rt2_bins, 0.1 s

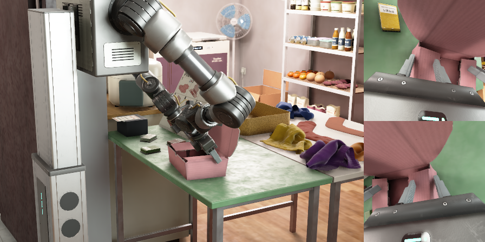R 456 -40 79, 60 16 -78, -8 -96 -26, 47. L 493 153 79, 52 -36 -78, -26 -93 26, 48. Base. Camera -597 -1702 707, 47 85 -24, 88 -48 0

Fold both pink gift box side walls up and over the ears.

0 128 128 125 120 130 125 152 128 127 125 136 127 131 152 128 128 128
